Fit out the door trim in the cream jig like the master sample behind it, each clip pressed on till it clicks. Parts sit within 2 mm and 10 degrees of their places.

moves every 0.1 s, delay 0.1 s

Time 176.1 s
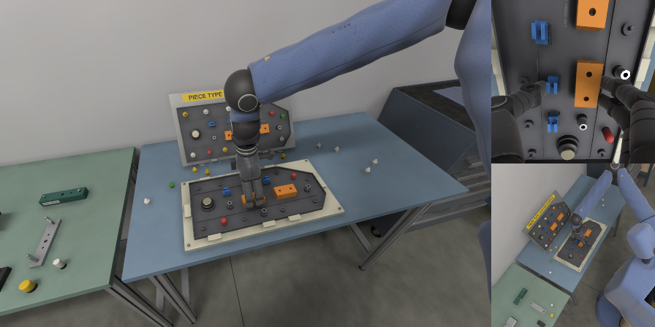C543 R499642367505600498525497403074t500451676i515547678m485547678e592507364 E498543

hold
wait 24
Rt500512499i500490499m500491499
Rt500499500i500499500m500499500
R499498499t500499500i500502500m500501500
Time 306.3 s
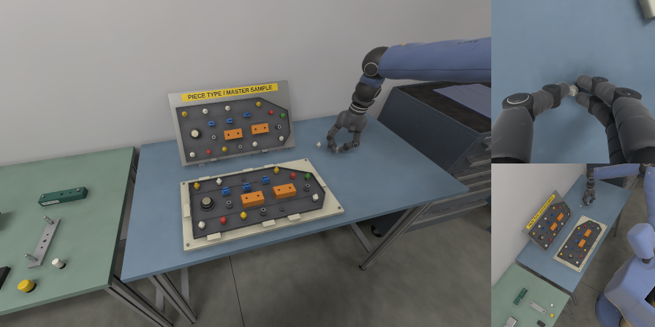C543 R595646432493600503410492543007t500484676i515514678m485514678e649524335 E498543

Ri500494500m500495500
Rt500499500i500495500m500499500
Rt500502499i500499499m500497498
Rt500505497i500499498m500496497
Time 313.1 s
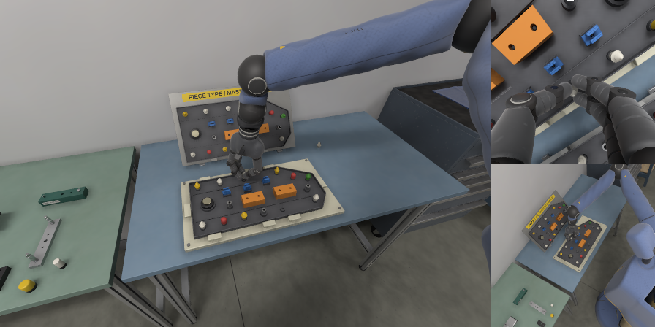C543 R494638386491599505410490543000t500487676i515506677m485511678e603516363 E498543

R499503499
hold
R499500499
hold
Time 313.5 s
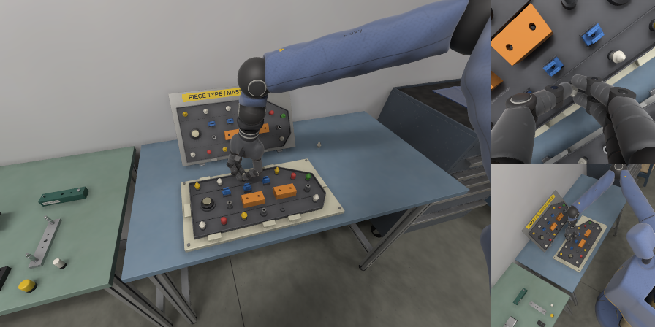C543 R494640386491599505410490543000t500487676i515506677m485511678e603517364 E498543

hold
R499502499
R499505499e499503501
R499507499
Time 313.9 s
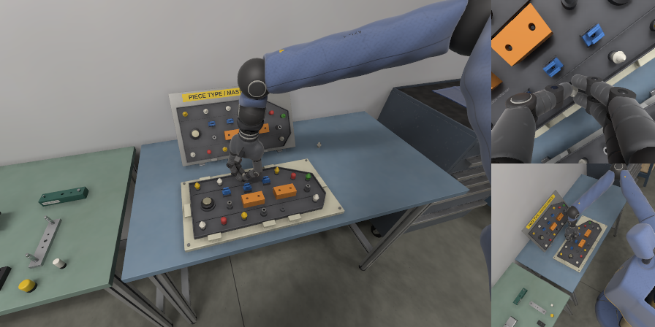C543 R494640386491599506410489543000t500488676i515506677m485511678e602517364 E498543

R499509499
R500511499
R500512499
hold
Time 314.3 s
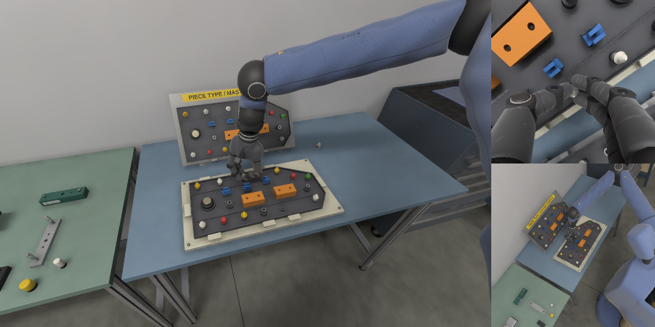C543 R494641386491599506410489543000t500489675i515506677m485511678e602518365 E498543

hold
R499506499m500496499
R499501499t500501500m500499500
R499500499t500499500i500501500m500501500
R499499499t500498500i500503500m500502500
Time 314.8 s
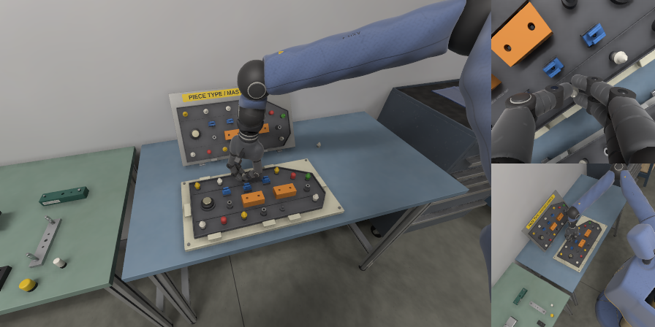C543 R494640386491599506410490543000t500488675i515506677m485512678e602517364 E498543

R499496499t500497500i500504500m500503500
R499492499t500496500i500505500m500504500
R499487499t500492501i500510501m500506500
R500484499t500495501i500507501m500503500e502490496
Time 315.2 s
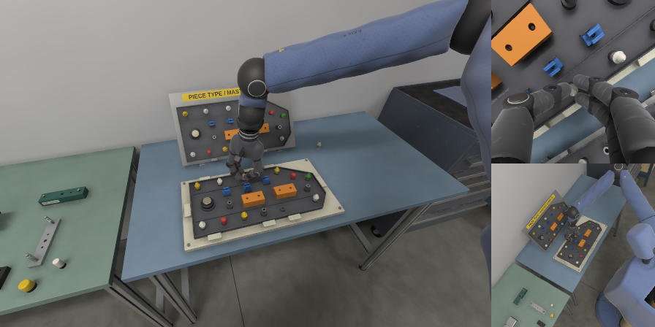C543 R494639386491599506410490543006t500484675i515511677m485515678e603516363 E498543

R501481500t500498501i500505501
R504480502
R512487507
R522494514
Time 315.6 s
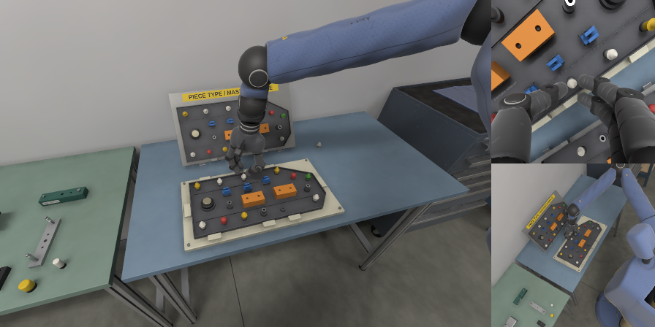C543 R495632387491599506410489543014t500481676i515517678m485518678e606512361 E498543

R533498521e526502489
R541499526i500501500e528503487
R546498530e531504485
R547499530500500499500e529505486
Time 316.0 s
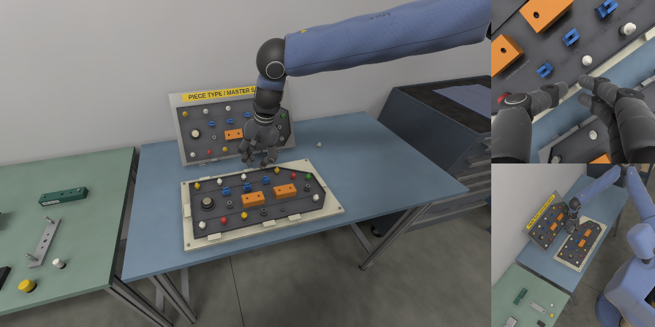C543 R510631396491599505410490543014t500481676i515517678m485518678e617512355 E498543

R547498530e528505486
R547499530e524504487
R546499530e521504488
R547499531e519505489
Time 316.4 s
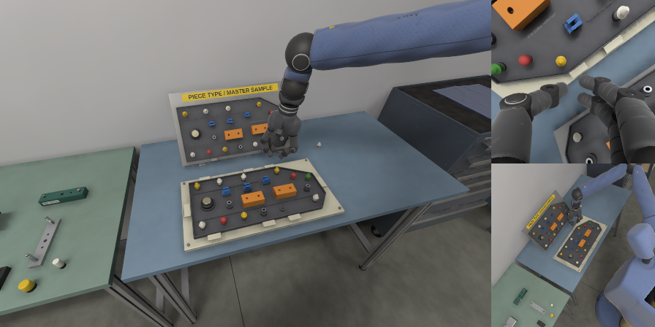C543 R530631409491600505410490543014t500481676i515518678m485518678e628513349 E498543

R547498531500500499500e517504490
R547498530e514505492
R547498530e512505493
R547499530e510504494
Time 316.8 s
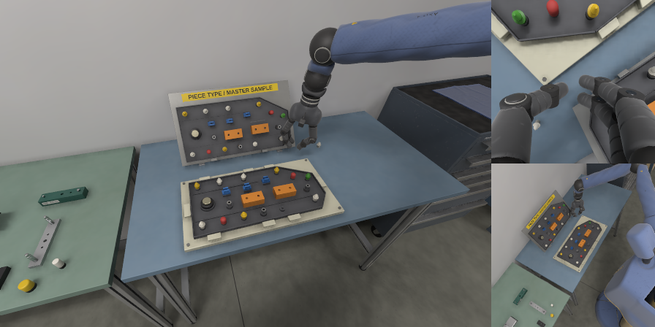C543 R547631421492600504410491542014t500481676i515518678m485518678e633514346 E498543

R545498529
R543499528
R539504525
R532509521500500499500
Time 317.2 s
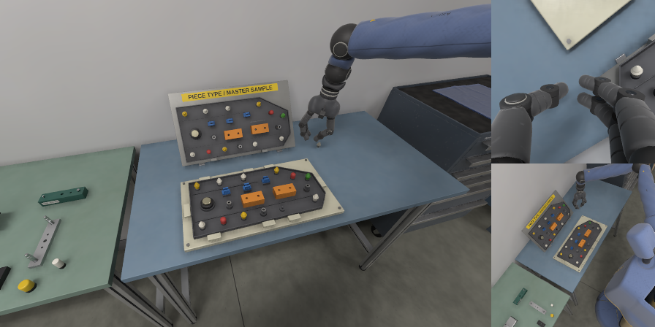C543 R569631435492600504410491543014t500481676i515518678m485518678e637517344 E498543

R522515514e496508506
R512518508
R504516502
R500510500
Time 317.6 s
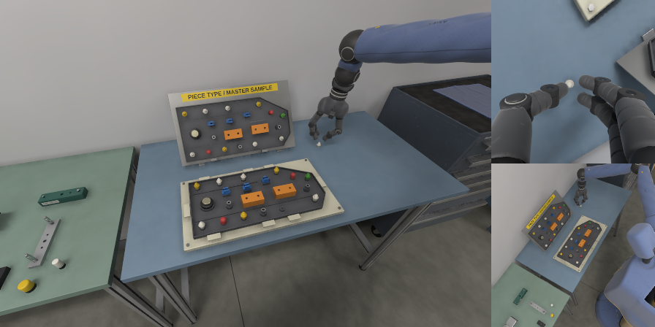C543 R577638440492600503410492542014t500481676i515518678m485518678e636520345 E498543

R499503499
R499500499
hold
hold
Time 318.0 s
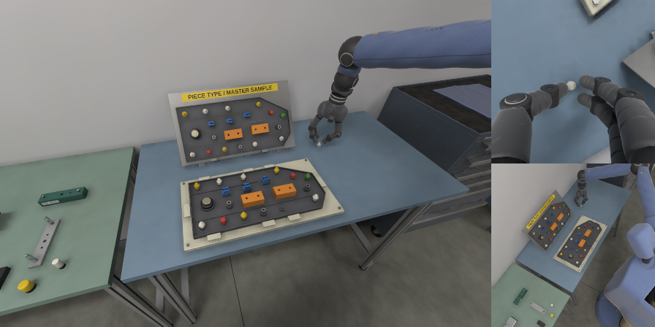C543 R578641440492600504410492543014t500481676i515518678m485518678e636521345 E498543

R499502499
R499507499
R499511499
R499511499t500504500i500497500m500496500
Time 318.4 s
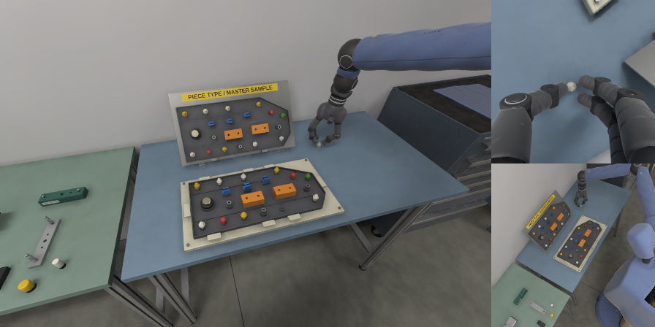C543 R578644441493600504410492543014t500481676i515518678m485518678e636522346 E498543

R499508499i500496500
R499504499t500504500m500496500
R499501499t500504500i500496500m500496500
Rt500504500i500496500m500496500
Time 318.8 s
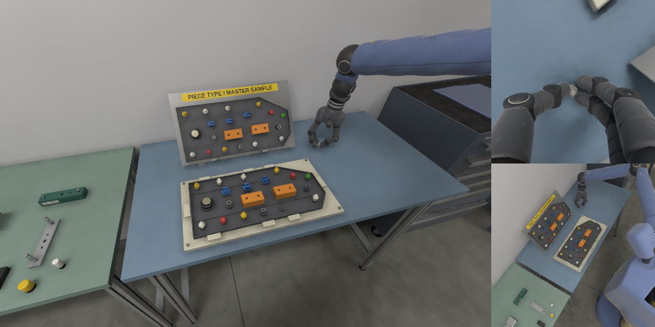C543 R577647440492600503410492543005t500486676i515514678m485513678e636524346 E498543

Rt500504500i500496500m500495500
Rt500499500i500496500m500501500
Ri500496501
Rt500502499i500500499m500497499
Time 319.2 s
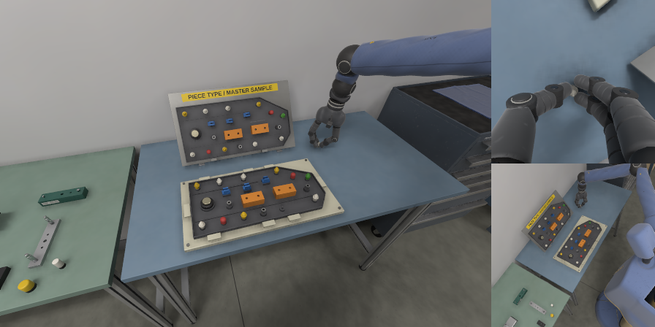C543 R577647441492600504410492543002t500486677i515510678m485513679e636524346 E498543

R499496499t500506498i500499498m500494498
R499492499t500507498i500499498
R499486498
R499482498
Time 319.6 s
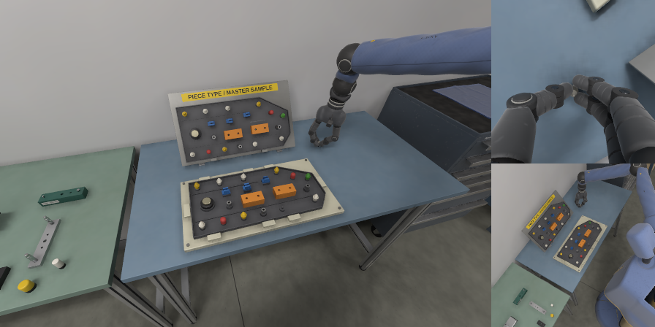C543 R577644440492600504410492542000t500489676i515508676m485512678e636523346 E498543

R499482499m500494498
R499486499e496493501
R499492499e496496502
hold
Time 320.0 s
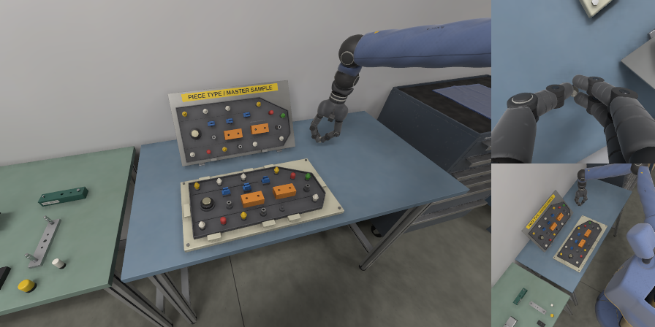C543 R578639440492600504410492543000t500489676i515508676m485512678e636520345 E498543

hold
hold
R499491498
R497484495
R492480487
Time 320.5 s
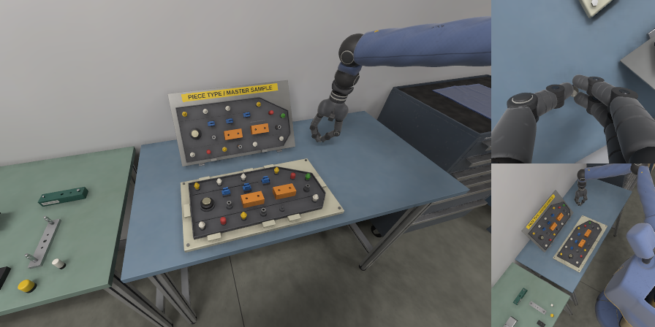C543 R577637440492600504410492543000t500489676i515508676m485512678e637518344 E498543

R486482477
R479488466
R474495458500500500500e512498489
R472499452e513499488
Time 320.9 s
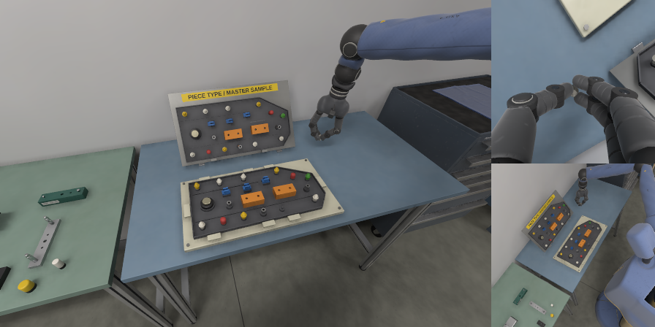C543 R571631430493600504410492543000t500489676i515508676m485512678e641516339 E498543

R470499450500500501500e512500489
R469499449e511502491
R469499448e509502493
R469499448e505502496
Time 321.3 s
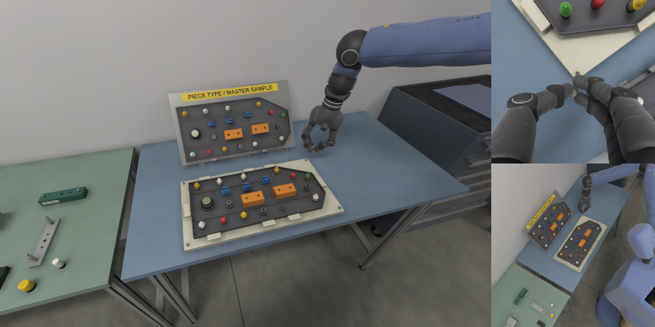C543 R559631410492600506410491543000t500489676i515508676m485512678e646515335 E498543

R469499448e504501497
R469500449e502501499
R468500448500500501500
R468499448e498499502
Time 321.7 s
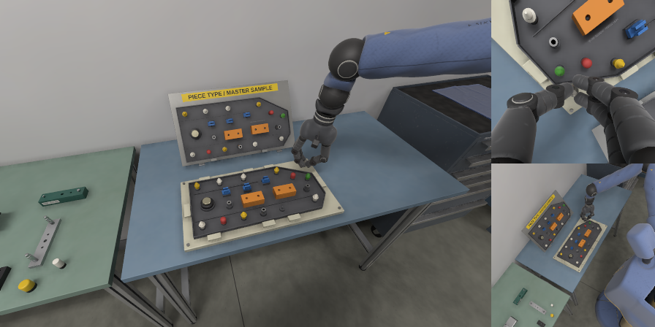C543 R547631389492600506410490543000t500489676i515508676m485512678e646514335 E498543

R469499448e494498505
R469499449e492496507
R471500451e490498509
R475499457e489497509
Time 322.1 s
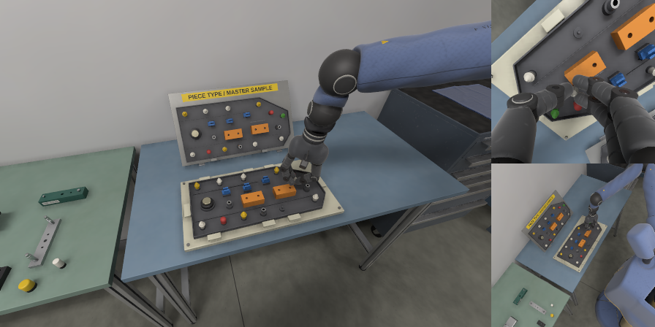C543 R535631368491599507410489543000t500489676i515508676m485512678e641512338 E498543

R479500464500500501500e490498507
R484502474
R488504481
R493508489
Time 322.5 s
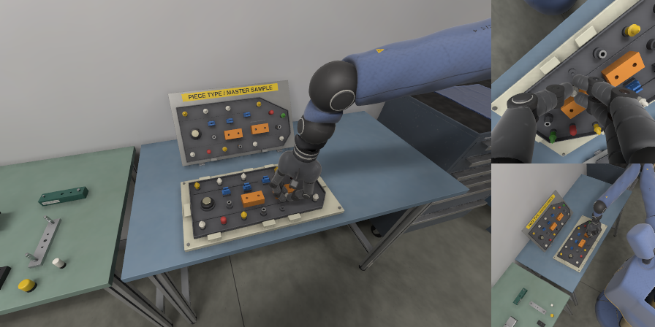C543 R528632355491599508410488543000t500489676i515508676m485512678e637510341 E498543

R497511495
R499508499
R499504499
R499501499
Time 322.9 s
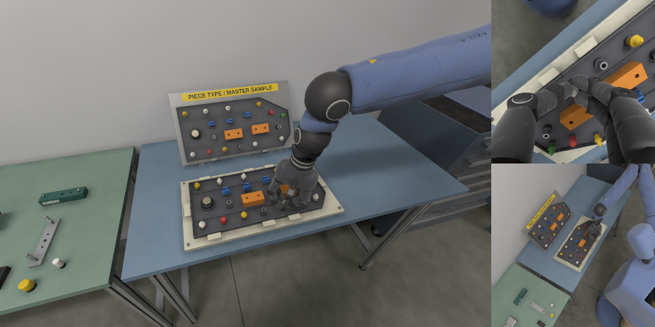C543 R526636353490599507410488543000t500489676i515508676m485512678e635513344 E498543

Rt500503499
hold
hold
R498500499
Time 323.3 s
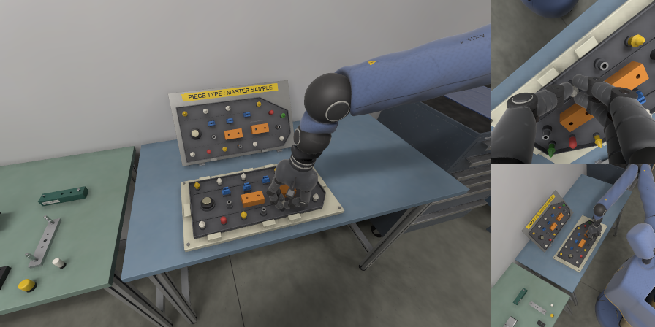C543 R526636353490599507410488543000t500489676i515508676m485512678e636513344 E498543

R498501499
R498501499
R499501499
R499501499
